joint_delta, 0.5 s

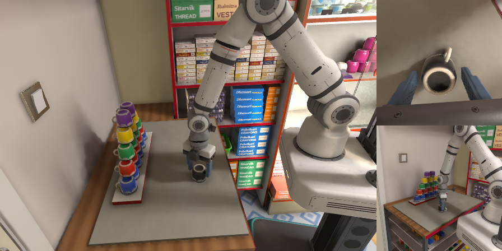R joints -12 36 124 0 20 122, 476 90 852, -1 0 -100, -94 34 0, 68. Torso joints 539. Base. Camera 366 706 1441, 20 -83 -53, -98 -21 -4

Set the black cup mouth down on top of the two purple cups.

R500501499500499500476 B500500500
